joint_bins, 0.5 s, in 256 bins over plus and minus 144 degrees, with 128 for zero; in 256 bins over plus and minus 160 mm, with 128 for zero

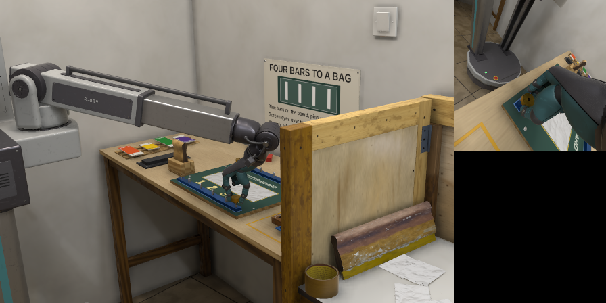R joints 49 78 249 12 -113 -159, 463 -438 54, -1 0 -100, -38 93 0, 22, tips 15 26 122, 24 63 123, 7 63 123, -8 28 65, -17 31 56. Torso joints 704. Base. Camera -359 -1633 645, 53 79 -29, 82 -57 -4

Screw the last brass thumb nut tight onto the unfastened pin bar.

128 127 129 128 129 128 18 128 128 128 128 128 128 128 128 128 128 128 128 128 128 128 128 128 128 128
